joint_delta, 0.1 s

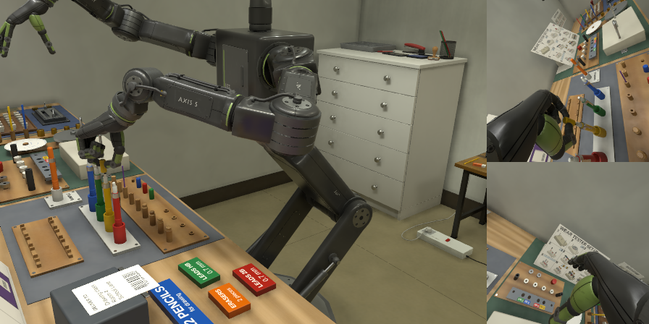R joints 106 37 -72 74 -108 90 -146, 606 -232 356, 0 0 -100, 100 0 0, 96, tips 15 -12 123, 21 106 124, 4 106 125, -13 107 122, -28 104 102. L joints 73 59 -67 110 77 -60 1, 509 198 152, 14 3 -99, -68 73 -8, 2, tips 17 -34 106, 18 -57 108, 7 -43 69, -10 -41 61, -21 -40 55. Torso joints 378. Base. Camera 629 1128 505, -41 -84 -36, -90 44 0

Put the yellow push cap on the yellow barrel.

L497502499503498503501498t500498499i500503499m500500500r500500500l500500500 B500500500
